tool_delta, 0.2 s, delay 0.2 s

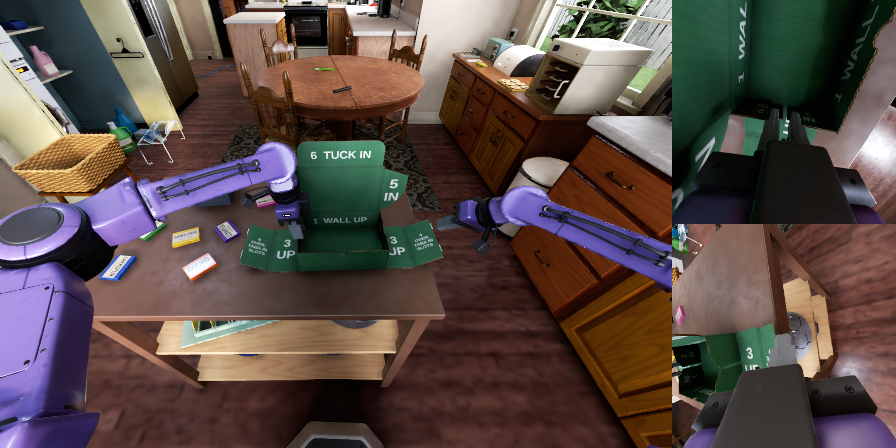R 295 498 486, -42 77 49, 88 47 3, 0. L -98 477 443, 9 100 3, 4 3 -100, 16. Base. Head 2 46. Camera 1350, 0 71 70, 100 0 0

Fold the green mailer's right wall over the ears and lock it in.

R492508522501500500500 L497501520497499500502 B500500500
